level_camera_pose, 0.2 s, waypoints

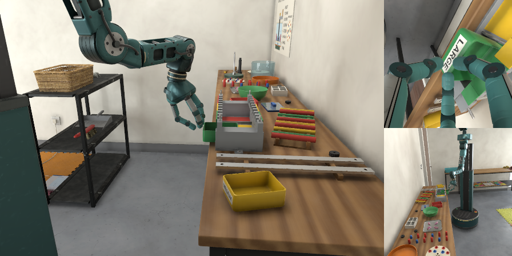R 15 298 892, 46 88 -9, 87 -47 -14, 16, tips 0 -16 152, 15 8 152, -14 8 152. Base. Camera 355, 0 33 94, 100 1 0
R504575473546588491587453486016t500500500i500500500m500500500 B500500500

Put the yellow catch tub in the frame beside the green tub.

R503581472578559481558420487016t500500499
